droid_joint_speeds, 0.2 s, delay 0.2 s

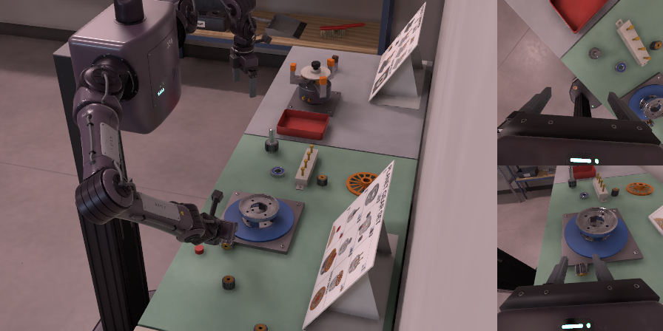R joints 65 61 -122 111 -9 14 -144, 314 -82 88, 0 79 -61, 100 0 0, 47. L joints 21 136 -57 142 -42 8 -21, 205 422 252, 0 0 -100, 71 -71 0, 110. Torso joints 908. Base. Camera 829 -1369 1289, -26 77 -58, 95 31 -2

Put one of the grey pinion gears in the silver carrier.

[-0.27, -0.29, 0.00, -0.44, 0.18, 0.13, -0.08, 0.57, 0.00, 0.00, 0.00, 0.00, 0.00, 0.00, 0.00, 0.00, 0.000, 0.000, 0.000, 0.00]
